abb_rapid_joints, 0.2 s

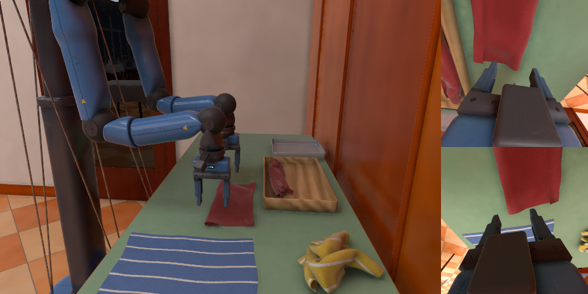R joints 5 1 100 0 -101 -95, 441 -250 70, 0 0 -100, 100 0 0, 64. L joints -30 11 88 0 -99 -60, 447 6 71, 0 0 -100, -100 0 0, 72. Torso joints 728. Base. Camera 568 -1043 468, -12 95 -29, 99 13 -1
T_ROB_R: MoveAbsJ [5.4,1.1,99.7,-0.1,-101.0,-95.3], vmax, fine, tool0;
T_ROB_R: g_MoveTo 64.0;
T_ROB_L: MoveAbsJ [-29.8,10.5,88.3,0.0,-98.8,-60.4], vmax, fine, tool0;
T_ROB_L: g_MoveTo 71.8;
Set_torso [728.5];
Set_base [0.0,0.0,0.0];

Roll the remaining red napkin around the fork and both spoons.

T_ROB_R: MoveAbsJ [5.9,1.1,97.3,-0.1,-98.5,-95.9], vmax, fine, tool0;
T_ROB_L: MoveAbsJ [-29.3,10.5,85.9,0.0,-96.4,-60.8], vmax, fine, tool0;
Set_base [-0.1,-0.1,0.0];
